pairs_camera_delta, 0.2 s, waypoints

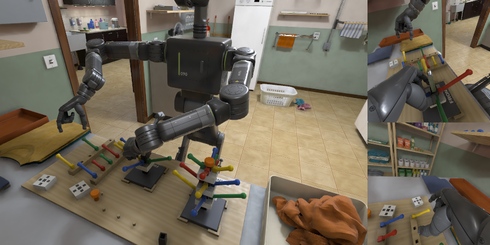R -461 23 823, 6 99 12, -86 12 -49, 48, tips 15 4 125, 15 89 126, 6 44 75, -10 40 66, -22 39 60. L -165 124 789, 15 58 80, 92 22 -33, 18, tips 15 -24 124, 15 -70 125, 7 -43 70, -10 -40 62, -21 -39 57. Base. Camera 644, 2 -86 -50

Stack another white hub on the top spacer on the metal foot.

R: position x=-28 y=+48 z=-16 rotation rx=+0.0 ry=+11.3 rz=+4.4 grip=-1 thumb thumb_x=+0 thumb_y=+0 thumb_z=+0 index index_x=+0 index_y=+0 index_z=+0 middle middle_x=+0 middle_y=+0 middle_z=-1 ring ring_x=+0 ring_y=+0 ring_z=+0 little little_x=+0 little_y=+0 little_z=+0 | L: position x=+5 y=-13 z=-25 rotation rx=+0.1 ry=-2.0 rz=-0.5 grip=-1 thumb thumb_x=+0 thumb_y=+0 thumb_z=+0 index index_x=+0 index_y=+0 index_z=+0 middle middle_x=-1 middle_y=+0 middle_z=+3 ring ring_x=+0 ring_y=+0 ring_z=+2 little little_x=+0 little_y=+0 little_z=+2 | base forward=+0 left=+0 turn_left=+0.0
